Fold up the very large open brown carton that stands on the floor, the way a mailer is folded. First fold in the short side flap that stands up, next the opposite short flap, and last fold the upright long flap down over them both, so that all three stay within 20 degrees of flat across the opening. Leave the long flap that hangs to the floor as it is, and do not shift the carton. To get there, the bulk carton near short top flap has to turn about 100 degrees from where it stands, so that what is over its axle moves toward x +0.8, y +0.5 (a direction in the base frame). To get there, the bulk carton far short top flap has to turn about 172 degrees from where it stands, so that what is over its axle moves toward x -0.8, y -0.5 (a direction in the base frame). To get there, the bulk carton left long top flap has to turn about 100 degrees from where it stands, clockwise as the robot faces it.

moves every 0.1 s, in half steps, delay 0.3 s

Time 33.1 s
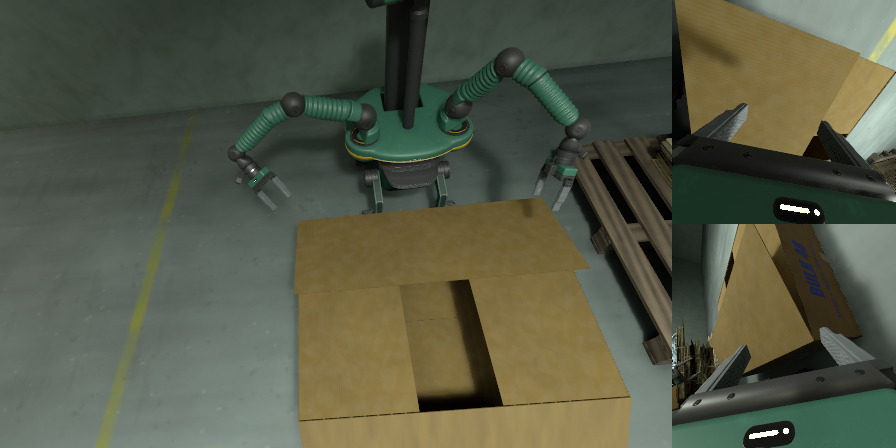C557 R413812482561559447432574503110e436733540 L662791450482588457512459410110e626701532

hold
hold
hold
hold
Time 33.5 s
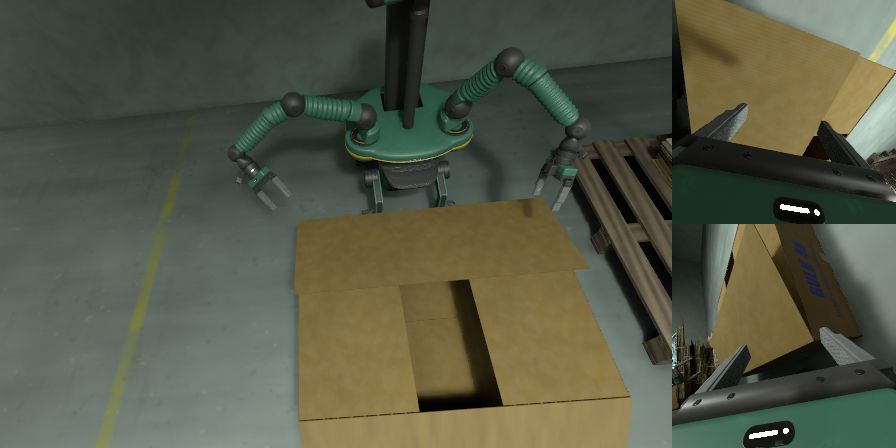C557 R413812482561559447432574503110e436733540 L662791450482588457512459410110e626701532

done
